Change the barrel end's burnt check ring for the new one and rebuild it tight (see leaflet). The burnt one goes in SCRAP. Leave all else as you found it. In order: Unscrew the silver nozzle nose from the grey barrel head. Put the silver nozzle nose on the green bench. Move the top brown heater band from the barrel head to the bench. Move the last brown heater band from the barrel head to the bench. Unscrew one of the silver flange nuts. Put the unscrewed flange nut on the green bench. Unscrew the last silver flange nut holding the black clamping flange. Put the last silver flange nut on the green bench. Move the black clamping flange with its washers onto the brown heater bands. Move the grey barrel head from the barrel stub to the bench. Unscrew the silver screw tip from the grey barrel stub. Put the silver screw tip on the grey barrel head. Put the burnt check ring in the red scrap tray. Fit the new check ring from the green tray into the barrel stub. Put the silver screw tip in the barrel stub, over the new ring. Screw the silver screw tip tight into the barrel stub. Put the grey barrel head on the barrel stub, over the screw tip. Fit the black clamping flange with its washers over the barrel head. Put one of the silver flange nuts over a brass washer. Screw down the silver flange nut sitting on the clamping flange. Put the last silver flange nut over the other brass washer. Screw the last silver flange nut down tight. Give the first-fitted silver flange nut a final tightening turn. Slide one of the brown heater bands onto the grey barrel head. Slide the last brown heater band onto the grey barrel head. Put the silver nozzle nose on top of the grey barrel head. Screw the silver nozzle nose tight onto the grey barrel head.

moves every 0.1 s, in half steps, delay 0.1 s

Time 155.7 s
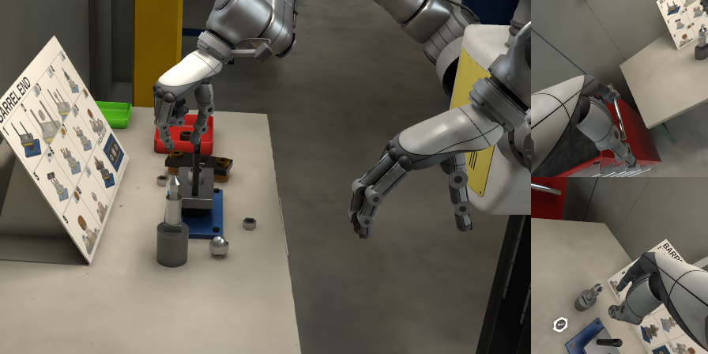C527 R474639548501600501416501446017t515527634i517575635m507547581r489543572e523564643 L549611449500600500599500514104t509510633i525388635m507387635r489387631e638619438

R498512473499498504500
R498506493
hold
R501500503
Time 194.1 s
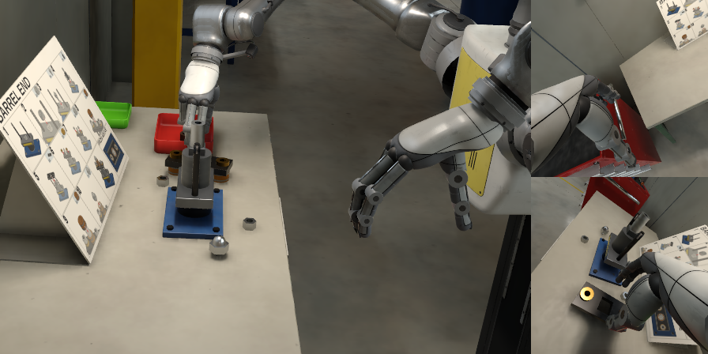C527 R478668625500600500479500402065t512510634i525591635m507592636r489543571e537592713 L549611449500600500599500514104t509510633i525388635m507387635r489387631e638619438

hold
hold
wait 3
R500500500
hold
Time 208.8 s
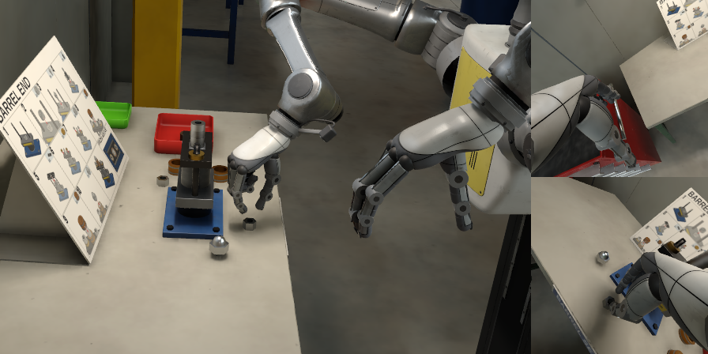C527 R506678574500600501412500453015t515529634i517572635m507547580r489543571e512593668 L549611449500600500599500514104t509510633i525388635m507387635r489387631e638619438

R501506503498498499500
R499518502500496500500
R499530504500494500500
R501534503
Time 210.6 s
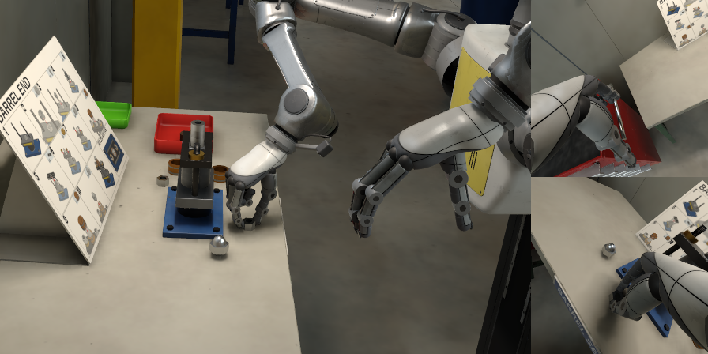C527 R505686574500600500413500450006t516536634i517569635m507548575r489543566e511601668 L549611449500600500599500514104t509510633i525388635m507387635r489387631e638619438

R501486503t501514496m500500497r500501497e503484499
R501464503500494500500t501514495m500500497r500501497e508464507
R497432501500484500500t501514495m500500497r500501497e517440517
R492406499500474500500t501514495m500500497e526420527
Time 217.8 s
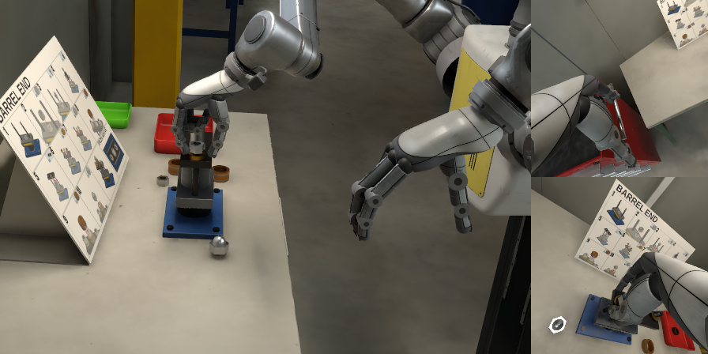C527 R483647567499600500401499515018t515528634i517576636m507547580r489543571e525559647 L549611448500600500599500514104t509510633i525388635m507387635r489387631e638619438

R469500548i499494499
R457500500
R469500452e491514447
R501500438e498506439
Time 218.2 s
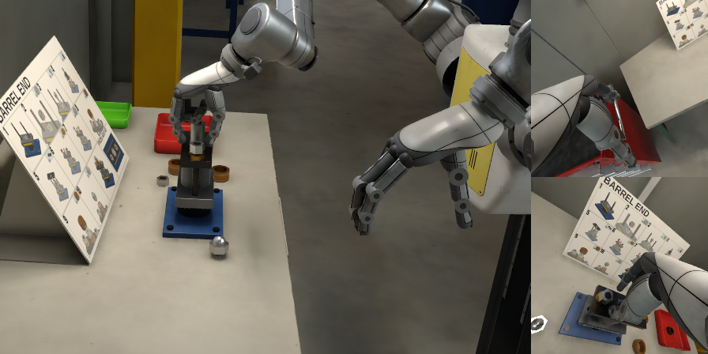C527 R477647573500600500401500515020t514524635i516575635m507547580r489543571e524562648 L549610449500600500599500514104t509510633i525388635m507387635r489387631e638619438

R536496458t501507499e504494461
R547498505t501505499e507488503
R535496554t500501500e507486542
R502498565e501496552
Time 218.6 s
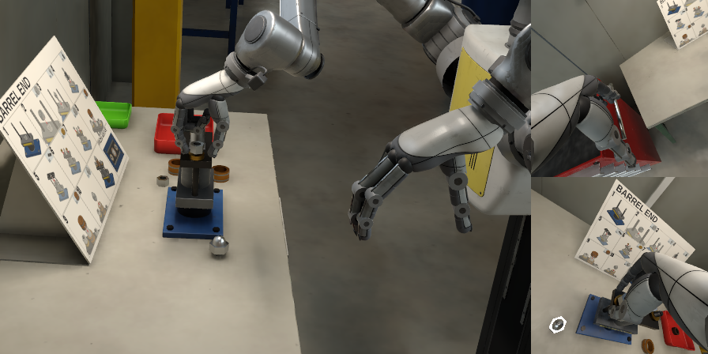C527 R483647567499600500401499515018t515528634i517577636m507547580r489543571e525559647 L549611449500600500599500514104t509510633i525388635m507387635r489387631e638619438

R469500546e494510532
R458500499i500496500e489518489
R468500451i500499500e490518449
R500498440e495508440
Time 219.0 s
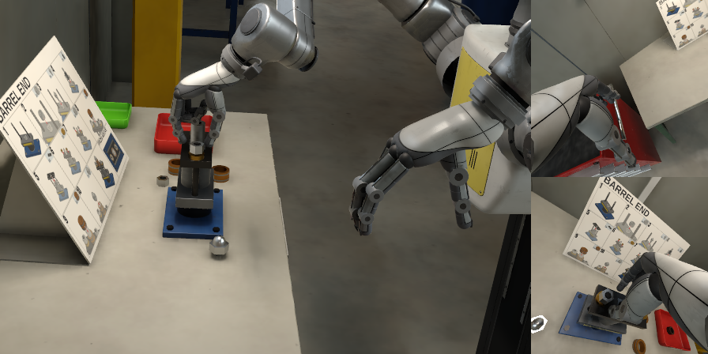C527 R477647573500600501401500515020t514524635i516574636m507547580r489543571e524562647 L549610449500600500599500514104t509510633i525388635m507387635r489387631e638619438

R535498460t501507499e504496463
R547498505t501505499e508488501
R535498552e507488542
R502498565t500501500e501496552
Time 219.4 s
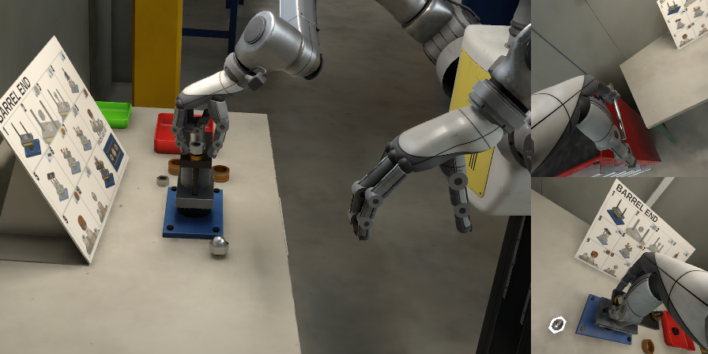C527 R483647567499600500401499515018t515527634i517576636m507547580r489543571e525559647 L549611449500600500599500514104t509510633i525388635m507387635r489387631e638619438

R469500546t500499500i499494499e494508532
R460498519i500496499
R478500502i500499500
hold
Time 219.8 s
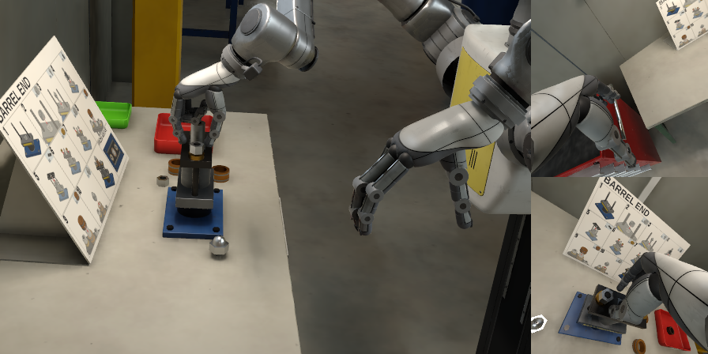C527 R477647575500600500401500515017t515527634i516574635m507547580r489543571e524561652 L549611449500600500599500514104t509510633i525388635m507387635r489387631e638619438

R501498503
hold
R499498487
R494498450
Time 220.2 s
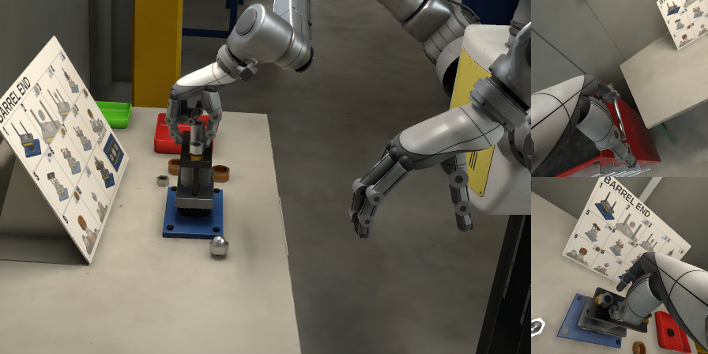C527 R477647575500600500401500515018t515527634i516575636m507547580r489543571e524561651 L549611449500600500599500514104t509510633i525388635m507387635r489387631e638619438

R508498441
R536498456t501507499
R546500503t501506500e509486499
R535498552t500502500e510482540
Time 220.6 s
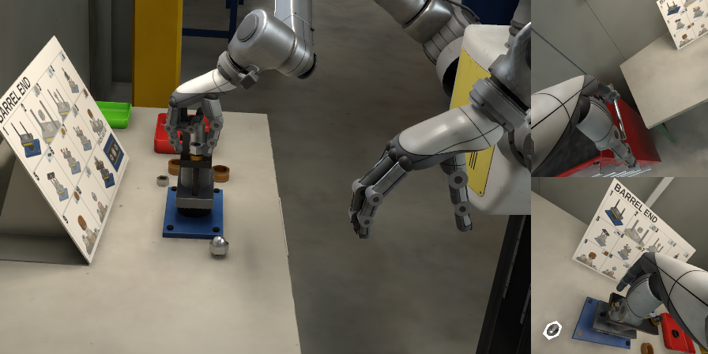C527 R481647565500600501401500515018t515526634i516575636m507547580r489543571e525561644 L549611448500600500599500514104t509510633i525388635m507387635r489387631e638619438

R504496566e504494551
R469500548t500499500e494510532
R455500500i500496499e488516491
R468500451e488518448
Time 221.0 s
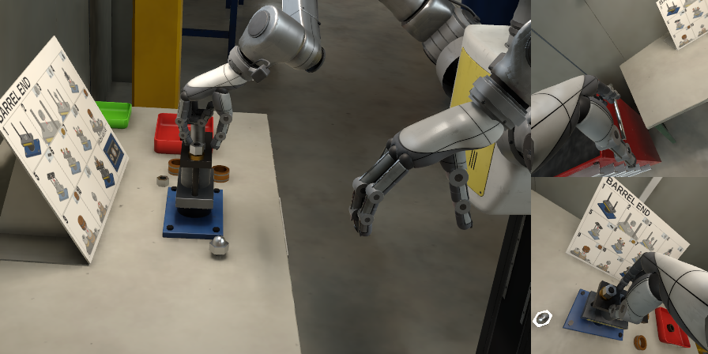C527 R479647575500600500401500515017t515528634i517575636m507547580r489543571e524561651 L550610450500600500599500514104t509510633i525388635m507387635r489387631e638619438

R502498439i500499500e495510440
R536498458t501508499e504496461
R547498505
R535498554t500501500
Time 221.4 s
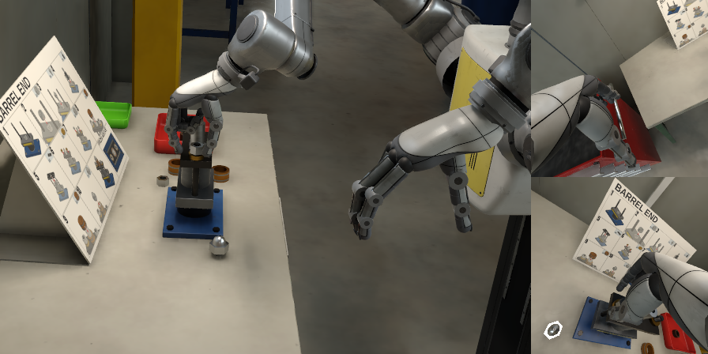C527 R481647565500600501401500515017t515527634i517574636m507547580r489543571e525560644 L549611448500600500599500514104t509510633i525388635m507387635r489387631e638619438

R502498565
R469502546i499494499
R457500500i499496499
R468500451i499499500e491514447
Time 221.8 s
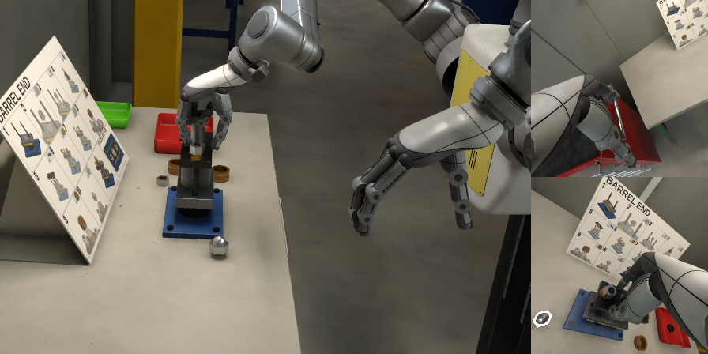C527 R479647575500600500401500515017t515527634i517575636m507547580r489543571e524561651 L550610450500600500599500514104t509510633i525388635m507387635r489387631e638619438

R501498438e498504439
R536496458t501508499e506494462
R547498505e508488501
R535498554t500501500e507488542
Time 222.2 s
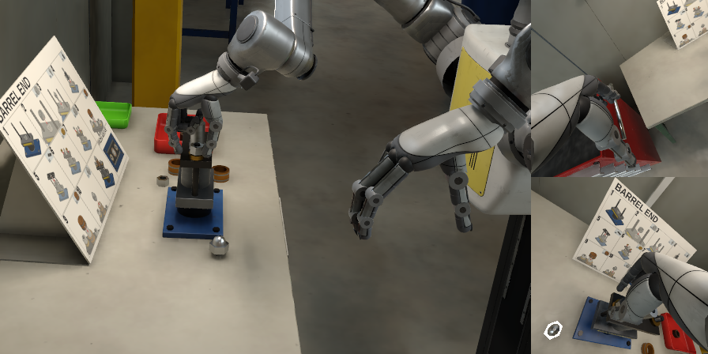C527 R481648565500600501401500515017t515527634i516574636m507547580r489543571e525560644 L549611448500600500599500514104t509510633i525388635m507387635r489387631e638619438

R502498565e501496552
R469500546e494510532
R458498499i500497499e489516489
R469500452e490516449
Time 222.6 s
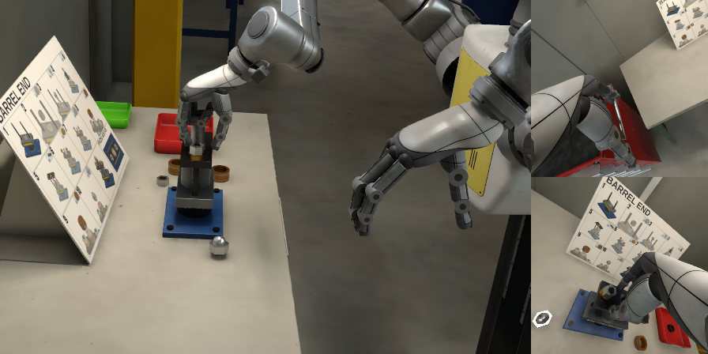C527 R479647575500600500401500515017t515527635i516575636m507547580r489543571e524561650 L550610450500600500599500514104t509510633i525388635m507387635r489387631e638619438

R500500440
R535498460t501507499
R547498505t501505499
R535496552t500501499
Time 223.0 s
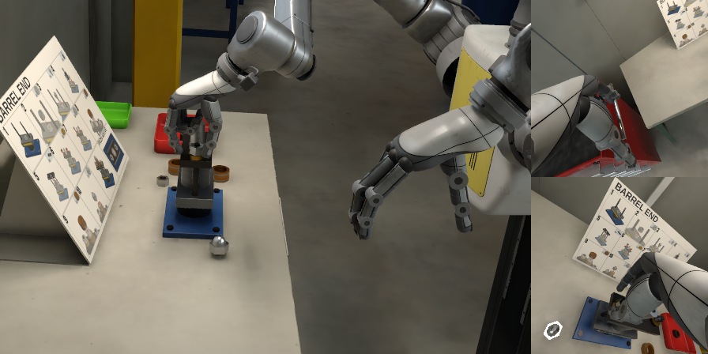C527 R481648565500600501401500515017t515527634i516574635m507547580r489543571e525561644 L549611448500600500599500514104t509510633i525388635m507387635r489387631e638619438

R509498555
R486500518
R480500486i500495499e496506477
R487500484i500498500
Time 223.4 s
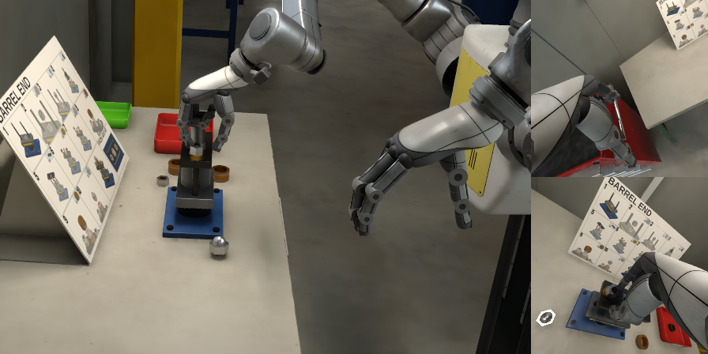C527 R481647572500600500401500515017t515527634i516575635m507547580r489543571e525561648 L549610450500600500599500514104t509510633i525388635m507387635r489387631e638619438

Ri500499500
hold
hold
hold
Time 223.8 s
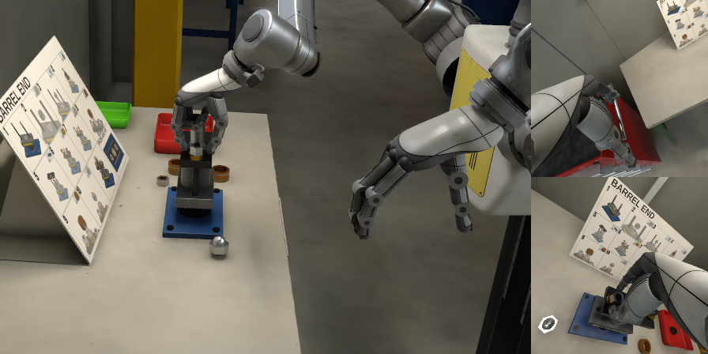C527 R480648570500600500401500515017t515527634i516574635m507547580r489543571e525560647 L549611449500600500599500514104t509510633i525388635m507387635r489387631e638619438

R502480501
R501460503
R496436516500490500500
R490426532500482500500
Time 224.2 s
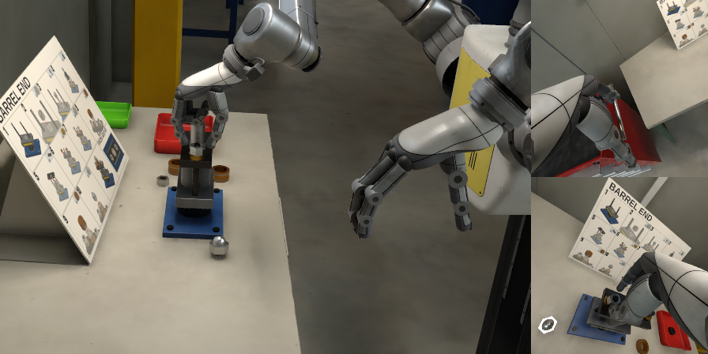C527 R480643571500600500401500514017t515527634i516574635m507547580r489543571e527557650 L549611449500600500599500514104t509510633i525388635m507387635r489387631e638619438

R477438560498476499500e517484577
R466468583500474500500e512502595
R458504597500472500500e504524600
R458534597500472500500e498542598
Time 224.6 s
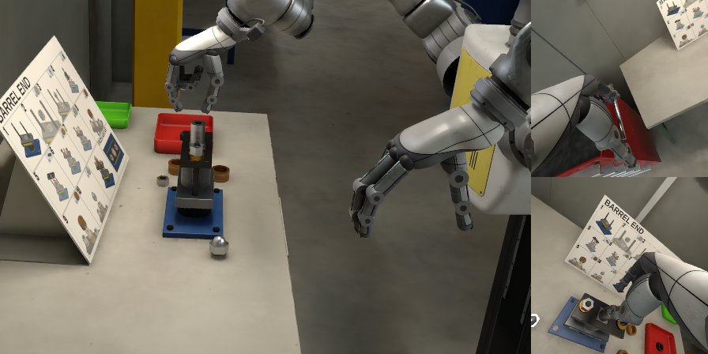C527 R474632584500600500400500496017t515527634i516574635m507547580r489543571e530557670 L550611449500600500599500514104t509510633i525388635m507387635r489387631e638619438

R461558590500472500500e496552588
R467572579498472499500e494558577
R472584571498472499500e490562565
R477592560499474502500e488566553
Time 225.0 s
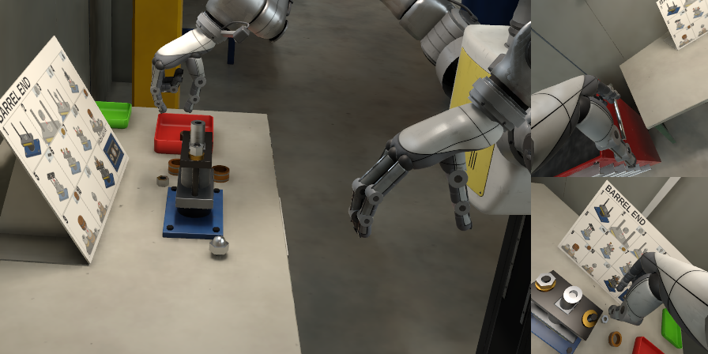C527 R465645602500600500403500475017t515527634i516574635m507547580r489543571e529569687 L549611449500600500599500514104t509510633i525388635m507387635r489387631e638619438

R481602548499474502500e484570541
R486606537498472499500e482572530
R491598524498476499500e481566521
R497582514497480501500e483558511
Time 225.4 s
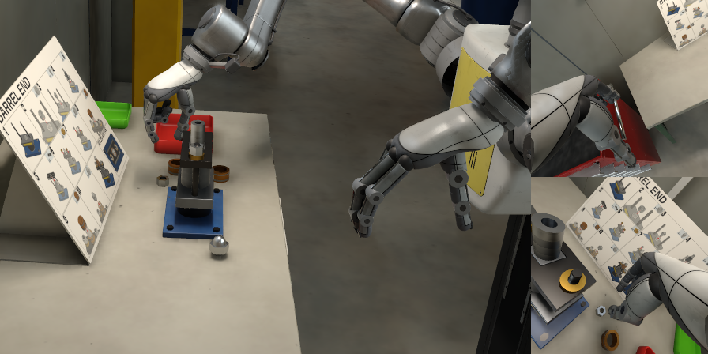C527 R461667611500600501410501456017t515527634i516574635m507547580r489543571e526582694 L549611449500600500599500514104t509510633i525388635m507387635r489387631e638619438

R500556506499486502500e487542506
R501532503500492500500e491526501
R502512501e494512498
Re496508499
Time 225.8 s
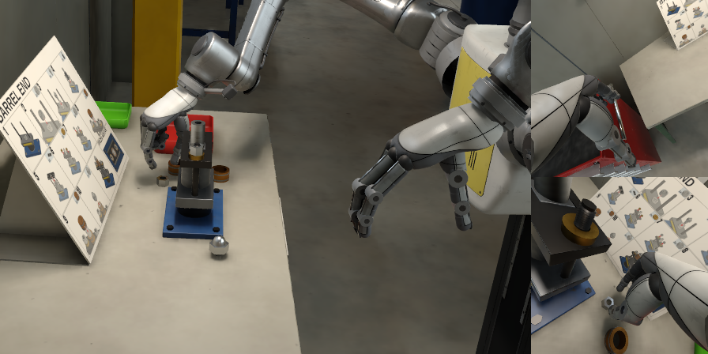C527 R461678612500600501414500448017t515527634i516574635m507547580r489543571e524588694 L549611449500600500599500514104t509510633i525388635m507387635r489387631e638619438

hold
hold
R499514502499504502500
R497528501499510502500
